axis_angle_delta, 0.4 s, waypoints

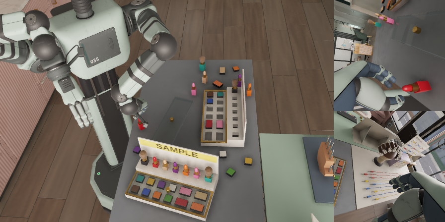R 462 -189 449, 0 0 -100, 100 0 0, 81, tips 13 -10 103, 18 89 104, 3 90 105, -11 90 102. L 244 43 93, -33 -18 -93, 48 -88 0, 25, tips 13 -20 104, 19 -58 105, 5 -58 105, -8 -34 55. Base. Camera 1184 -269 1120, -62 30 -72, 52 85 -10

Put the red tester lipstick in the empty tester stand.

right position: 0.0 0.0 0.0; rotation: -0.82 -0.56 0.08 0.1
left position: 0.1 -0.1 -4.1; rotation: 0.15 0.06 0.99 0.5; gripper: 2.6; thumb: 0.0 0.0 0.0; index: 0.0 -0.1 0.0; middle: 0.0 0.0 0.0; ring: -0.1 0.0 0.0
base: 0.0 0.0 0.0
